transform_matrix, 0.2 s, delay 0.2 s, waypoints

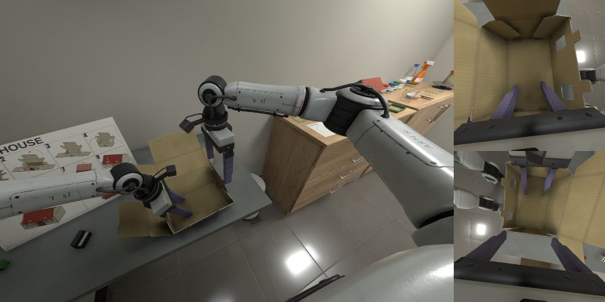R 506 -136 159, 0 -1 -100, 99 14 0, 122. L 486 8 18, 10 -40 -91, -97 -24 0, 60. Base. Camera 148 -30 539, 72 -28 -64, -36 -93 0
right matrix: -0.142 0.990 0.003 0.506 0.990 0.142 -0.013 -0.136 -0.014 0.001 -1.000 0.159; gripper: 0.122
left matrix: 0.216 -0.972 0.098 0.486 -0.886 -0.237 -0.398 0.008 0.410 0.000 -0.912 0.018; gripper: 0.060
base: 0.000 0.000 0.000

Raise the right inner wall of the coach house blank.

right matrix: -0.143 0.990 -0.010 0.504 0.990 0.143 -0.005 -0.106 -0.004 -0.011 -1.000 0.153; gripper: 0.128
left matrix: 0.215 -0.972 0.093 0.485 -0.890 -0.234 -0.391 0.010 0.402 0.002 -0.916 0.009
